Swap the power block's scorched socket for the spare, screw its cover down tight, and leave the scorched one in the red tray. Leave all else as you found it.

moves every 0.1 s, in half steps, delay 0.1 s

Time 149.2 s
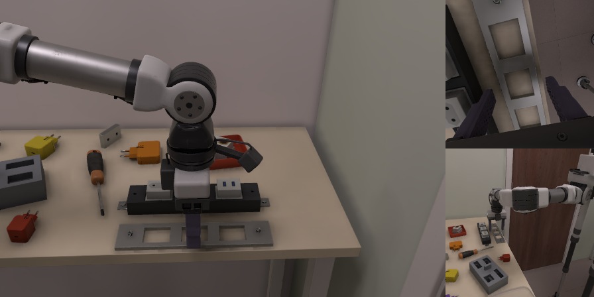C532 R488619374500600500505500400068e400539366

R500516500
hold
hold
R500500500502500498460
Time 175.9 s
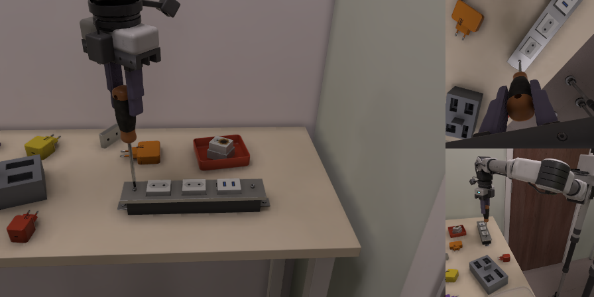C532 R463575394500600500586500449028e382514351

R498498500500378498500e498504500
R496500501500376498500
R496500499500376500500e498500498
R495498497500378500500e498502498
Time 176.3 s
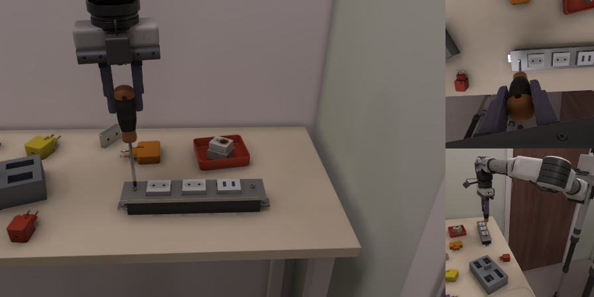C532 R462575394500600500594500534028e382512350

R499500496500378500500
R500500498500378500500e500494498
R500498498502378500500e498500500
R499500496502384500500
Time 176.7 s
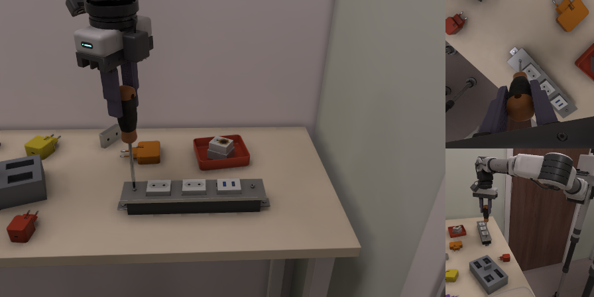C532 R462575394500600500534500594028e382511350

R500500498500426500500
R500500498500470500500
R500500500
hold
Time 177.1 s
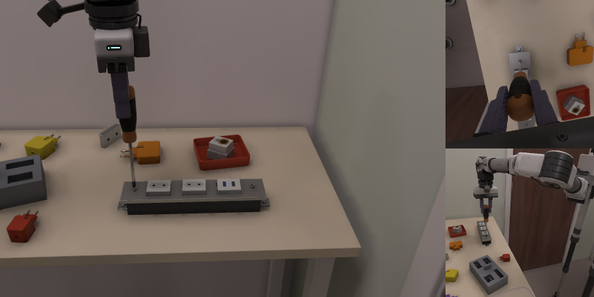C532 R461575393499600500480500598028e382509349

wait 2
R502500500
R502508502
R500514502500508500500
R500512502500548500500
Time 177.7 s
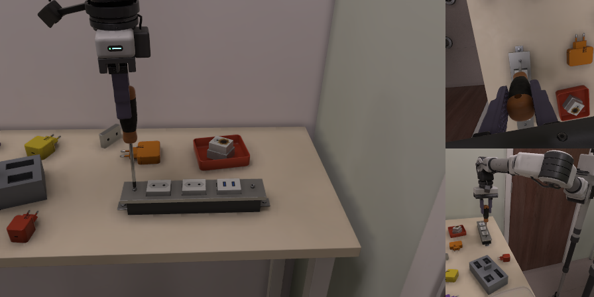C532 R462576393499600500480500598028e383509350

R500508502500592498500e491536507
R501508504498618500500e491542509
R501508504498624500500e493540509
R503508504500624500500
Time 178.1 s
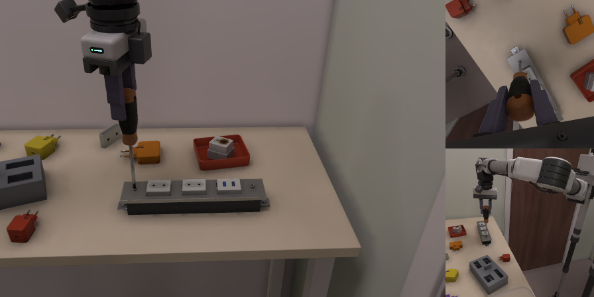C532 R462576394499600500533500594028e382514351

R502508502500624498500
R502508502500624500500
R504508501498624500500
R504508501498624500500
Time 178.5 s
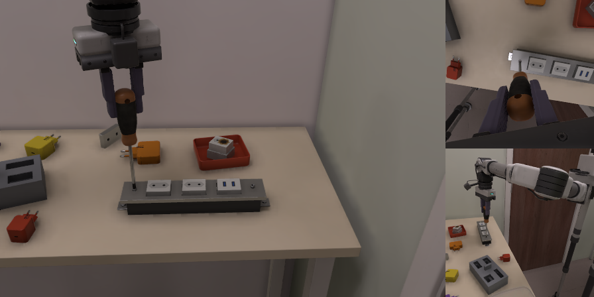C532 R462577394500600500594500535028e381520353

R504508501500624500500
R502508500500624498500
R504508499500624500500e499532506
R504508497500624500500
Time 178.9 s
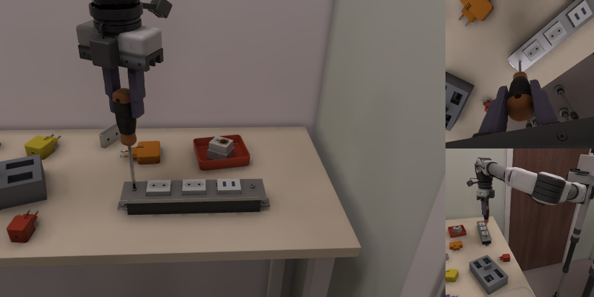C532 R463577394500600500587500450028e382524354

R502508498500624500500
R500508498500624498500
R500508498498624500500
R502508498498624500500
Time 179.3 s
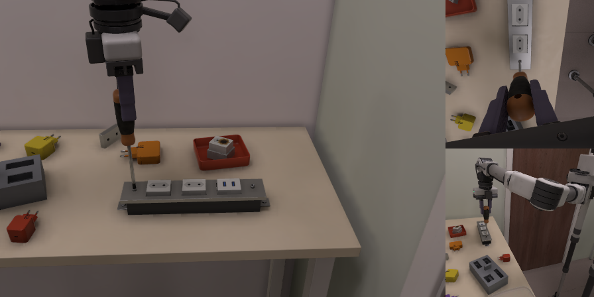C532 R463577393500600500517500402028e381529355

R500508498498624500500
R498508498500624500500
R498508498500624500500e495498497
R498508498498624500500e493492495
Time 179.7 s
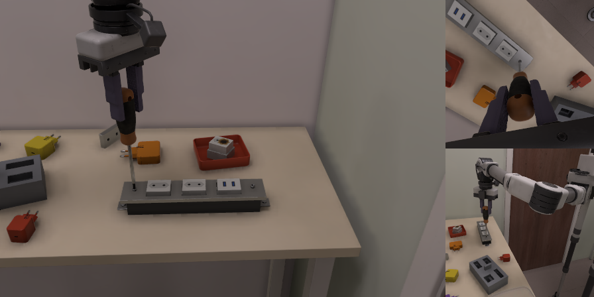C532 R463577393500600500435500424028e382532355

R498508500498616500500
R498508500500574500500
R500508500500530500500
hold
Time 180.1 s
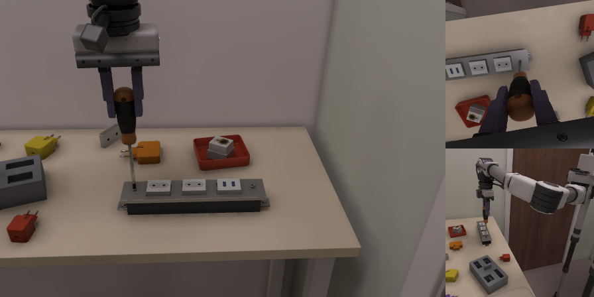C532 R462577393500600500401500487028e381531355

hold
R500498500
R498490500502492498500
R500490500502452498500
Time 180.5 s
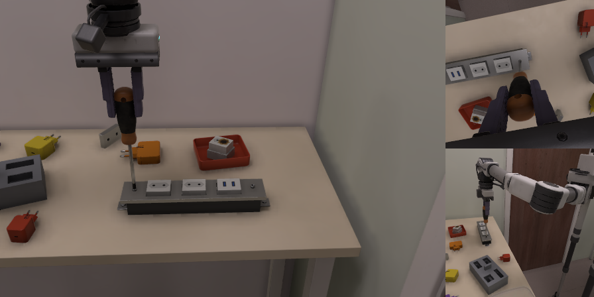C532 R462576393500600500401500490028e381531355

R502494500502408500500
R504498501500384500500
R503500504500378498500
R502500502500378498500
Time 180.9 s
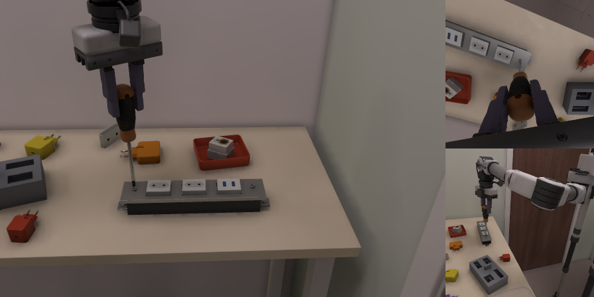C532 R463575393500600500427500432028e381527354

R500498502502378498500
R500500502502378500500
R501500504500378498500
R501500504500378498500
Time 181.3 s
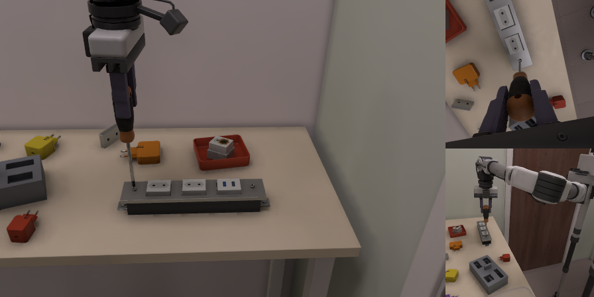C532 R463575393500600500505500400028e381523353

R499500504500376500500
R498500500500376500500
R498498500502378500500
R496500501502378500500
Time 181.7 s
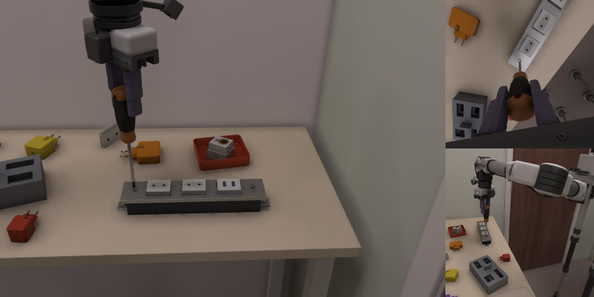C532 R463576394500600500586500450028e382516352

R498498500502378498500
R496500501500378498500e501480492
R496500501500378498500e498502498
R496500501500376500500e498502498
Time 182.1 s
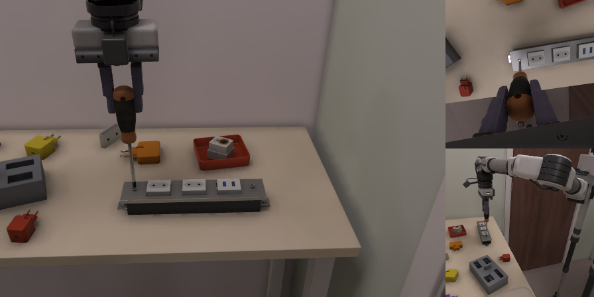C532 R462575394500600500597500523028e382511350

R498500498500376500500e498504500
R497498496500378500500e498504500
R499500496500378500500
R500500498500378500500
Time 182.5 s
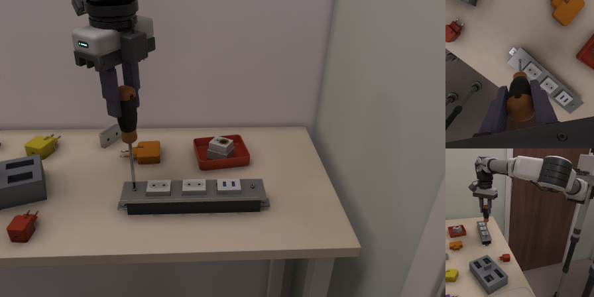C532 R461576394500600499534500594028e382512350

R500500498502386500500
R500500498502426500500
R500500498500470500500
hold
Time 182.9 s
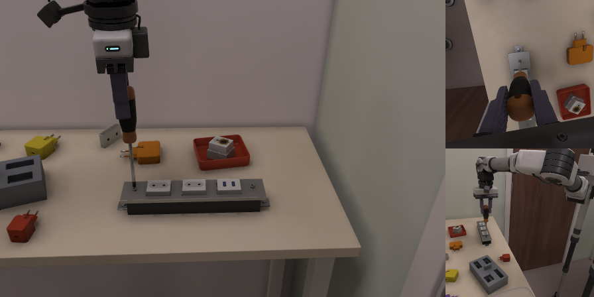C532 R461576393500600500480500598028e383506348

R500498500
R500500500
R500508500e497512505
R500518502500506500500
R502514502500546500500
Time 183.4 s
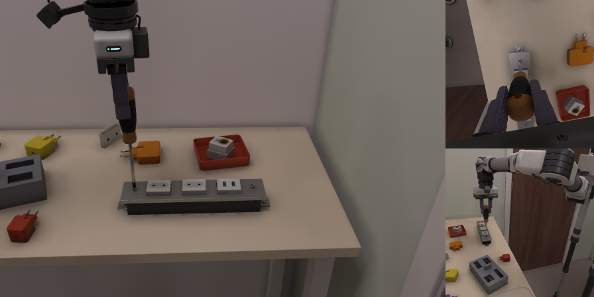C532 R461576393500600500480500598028e383508349

R500512502500590500500
R501512504498614500500
R501512504498618498500
R503510504498618500500
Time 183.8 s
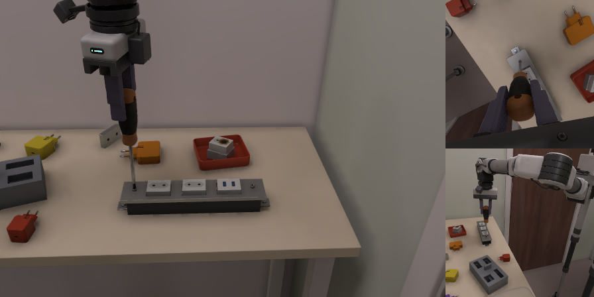C532 R462577394499600500531500595028e382511350

R502510502498618500500
R502510502498618500500e493540509
R502510500498620498500
R502510500498620500500
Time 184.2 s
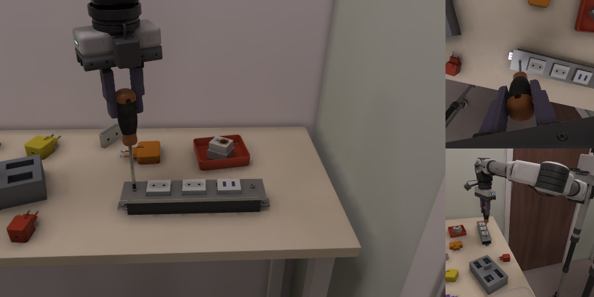C532 R462577394499600500595501531028e382519353

R502510500498620500500
R502510500498618500500
R502510498498618500500
R502510498500618500500
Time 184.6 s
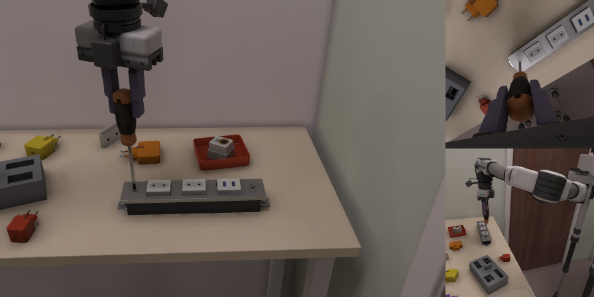C532 R463577394500600500587500450028e382524354

R502510498500620500500
R500510498498620500500
R500510498498620502500e499528504
R500510498500618502500
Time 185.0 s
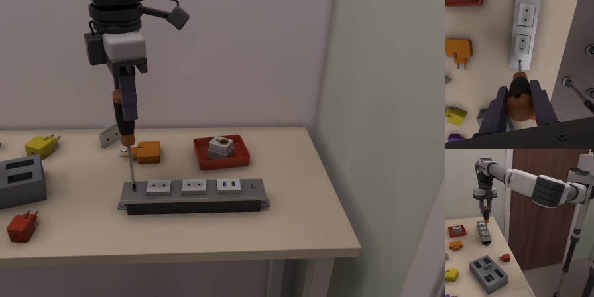C532 R463577394500600500530500405028e381526354

R500510498500618502500
R498510498498620500500
R498510500498620500500
R498510500500620500500
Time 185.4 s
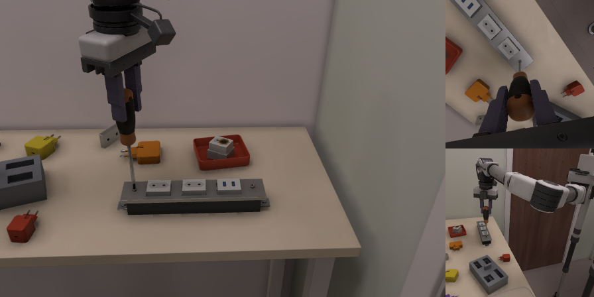C532 R463577393500600500441500419028e381531355

R498510500500620502500
R498510500500622500500e493496495
R496510501500616500500e495490495
R498510500500590500500e493496495
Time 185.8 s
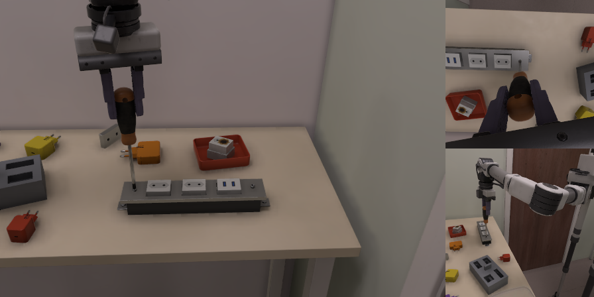C532 R462577393500600500402500479028e381531355

R500510500500564500500e496508499
R500510502500548500500
R500510502500544500500
R500510502500544500500
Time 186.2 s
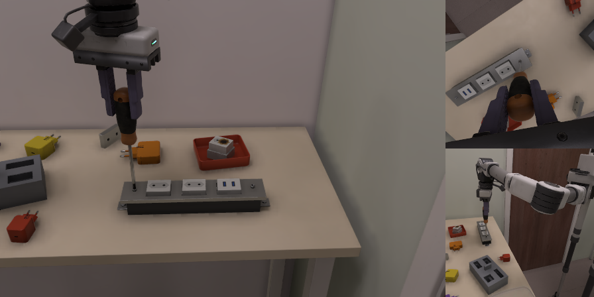C532 R462577393500600500404500527028e380531354

R500510500502546500500
R500510500502546500500
R500510502500544500500
R500510502500544500500
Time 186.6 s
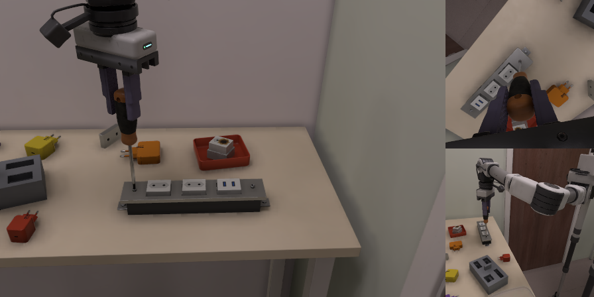C532 R462577393500600500415500553028e380532354

R500510502500546500500
R500510502500546500500
R500510502500542500500
R500500500500488500500
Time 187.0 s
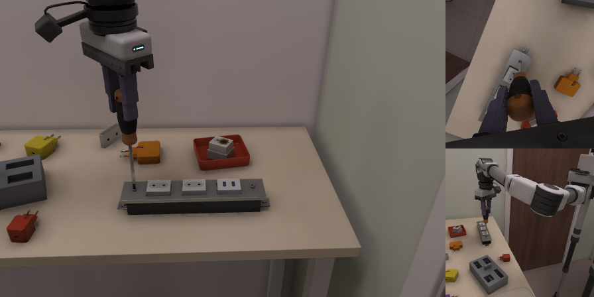C532 R462577393500600500432500574028e380533355

hold
hold
hold
hold
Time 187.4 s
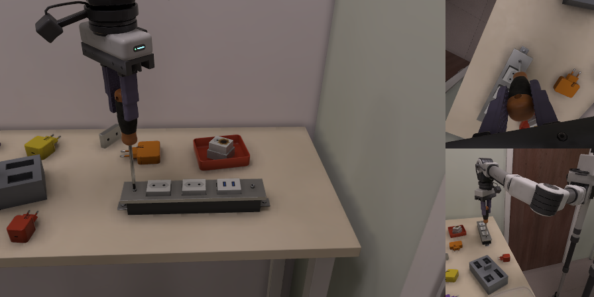C532 R462577393500600500429500570028e380532354

R502482500500498500500
R504466499500492500500
R514466500500462500500
R524482501502426500500
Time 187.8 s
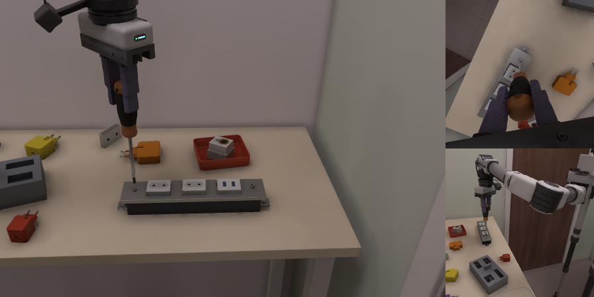C532 R462572393500600500425500566028e381530355

R533494504502400500500
R539498503500390498500
R539498503500386498500
R539498503500384498500
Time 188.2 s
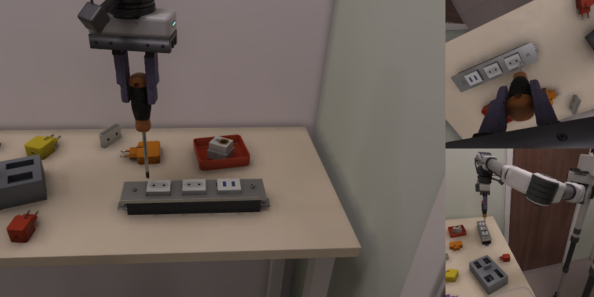C532 R470571394500600500400500491028e387524358

R539498503500384500500
R541498502502384500500
R539498503502384500500
R539498503502384498500
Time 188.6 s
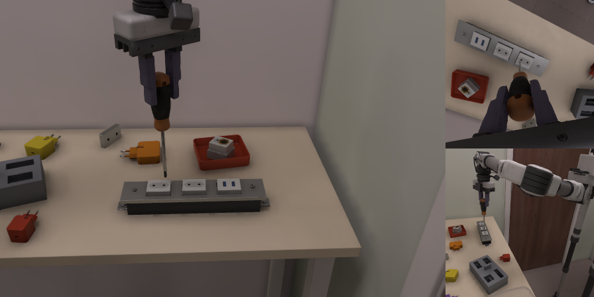C532 R477571394499600500431499427028e393520359

R539498503502384498500
R539498503500382498500
R539498503500382498500
R539498503502384498500
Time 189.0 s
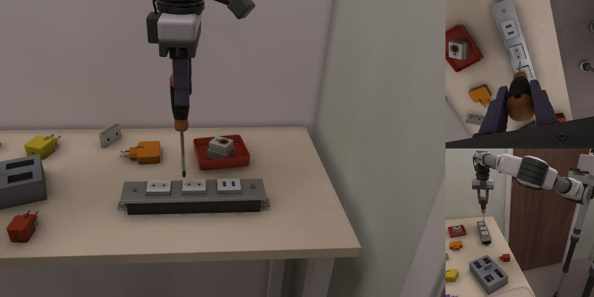C532 R485570395500600499508500400028e400514361

R539498503502384500500e537482507
R539498503500384498500e534504513
R539500503500384498500e534504511
R539498503500384498500e536496509
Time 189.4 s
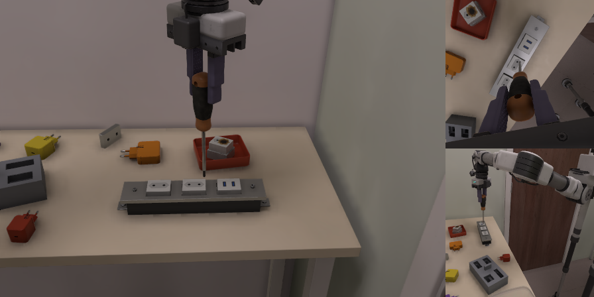C532 R494570395500600500585499447028e409511363

R539496503502384500500e536504511
R539498503502384500500e536502509
R539500503500384500500e541490504
R539496503500384498500e537500507
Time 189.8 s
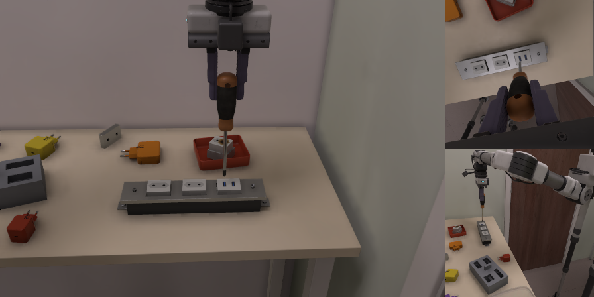C532 R501570396500600500599500517028e415512365

R538496501500382498500e533506507
R539500503500384498500e537498505
R539500503500386500500
R537498503502392500500
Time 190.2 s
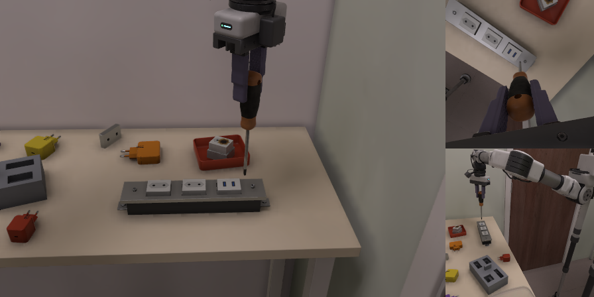C532 R510570396500600500554500584028e422511366

R527498502502414500500
R518498501500440498500
R510498501500466498500
hold
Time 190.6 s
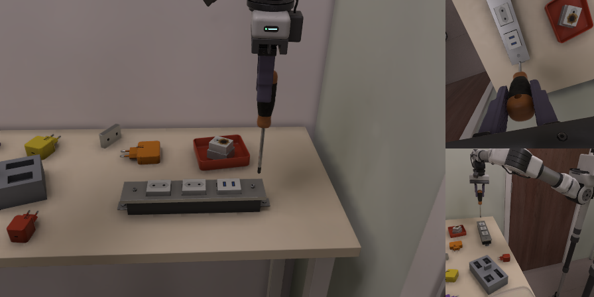C532 R515570396500600500502500600028e429507365

hold
hold
R488512500
R480524499498500502500
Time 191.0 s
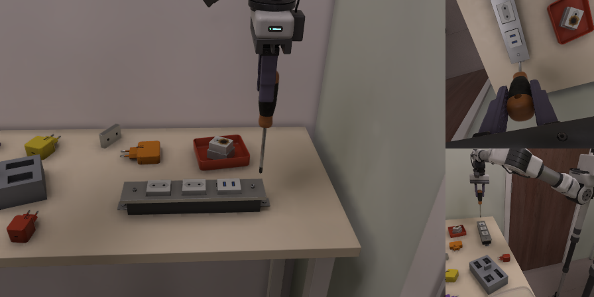C532 R515570396500600500499500600028e429507365

R482526499
R494520499
R500522500
R500526500500508500500
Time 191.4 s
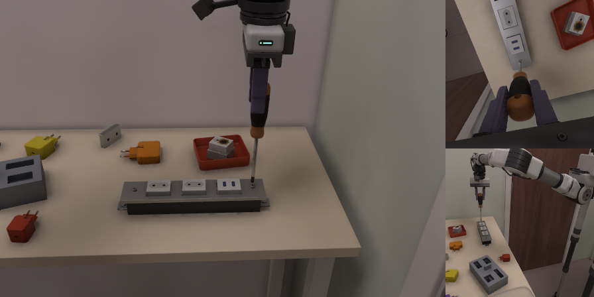C532 R512575396499600500499500600028e427509366

R500518502500548500500
R498512502498592500500
R501510504498616502500
R500510502500622502500
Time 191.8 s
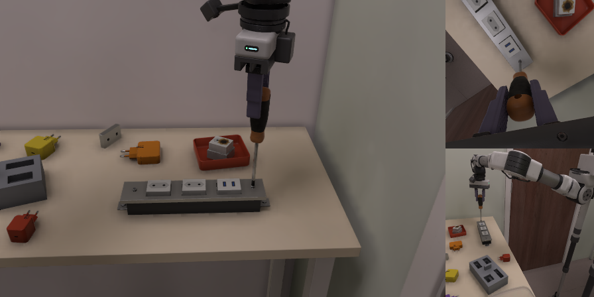C532 R512576396500600500541500591028e427511366

R500510502500624502500
R500512502498624502500
R502512502498624502500
R502512502500624502500
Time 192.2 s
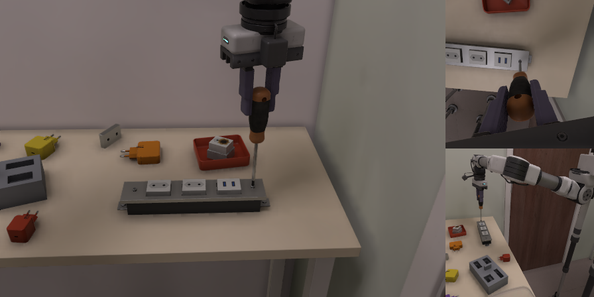C532 R513576397500600500596500527028e426516368

R502512500500624502500
R500512500498624502500e499528506
R500512500498624502500e499530506
R500512500500624502500
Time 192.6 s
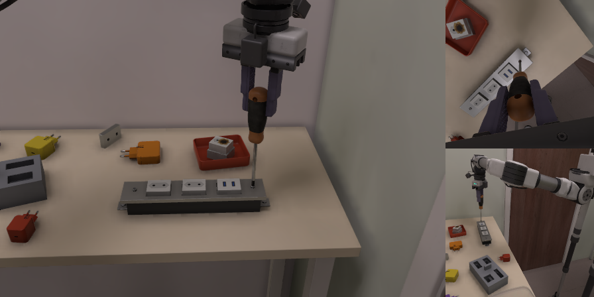C532 R513577396500600501582500443028e427520369

R500512500500624502500
R500512500500624502500
R500512500500624502500
R498512498500624502500
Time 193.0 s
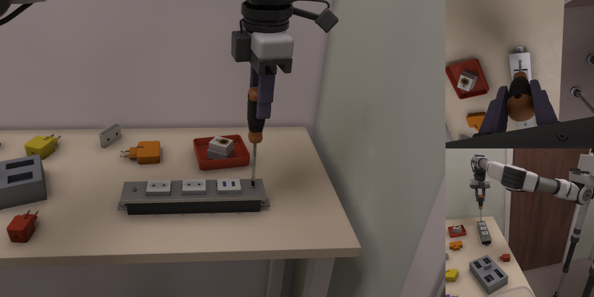C532 R514577396500600500509500400028e426524370

R498512498500624502500
R498512500500624502500
R496512501498624502500
R496512501500624502500
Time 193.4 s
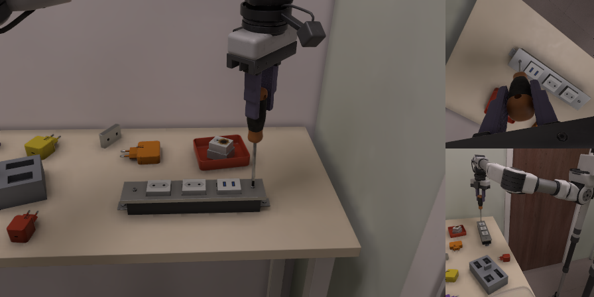C532 R513577395501600500429501429028e426526370

R496512501500624502500
R496512503500616502500
R498512502500576502500
hold
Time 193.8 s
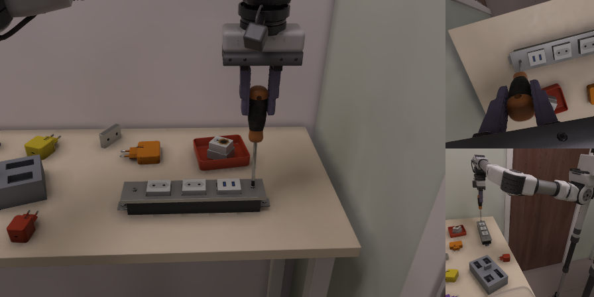C532 R513577395501600500400501504028e425528370

hold
hold
R500500502
R500492502500492500500
R500488502500452500500
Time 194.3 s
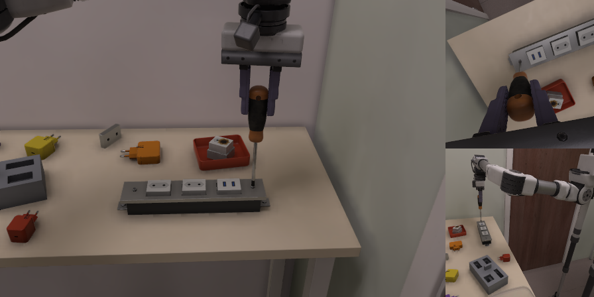C532 R513577395501600499400501509028e426528370

R502490500502408500500
R502498500500384500500e502496500
R504500499500378498500
R502500502500378498500
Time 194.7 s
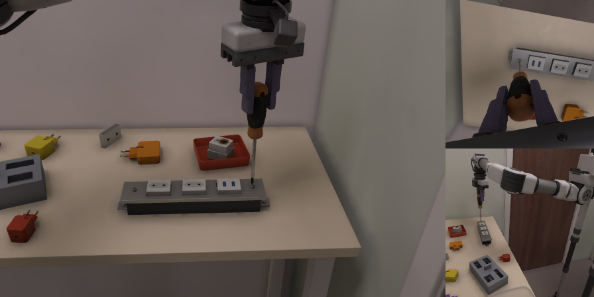C532 R513575396500600500415500447028e426526370

R502498502500378498500
R500500502500378498500
R501500504500378500500
R501500504500378500500
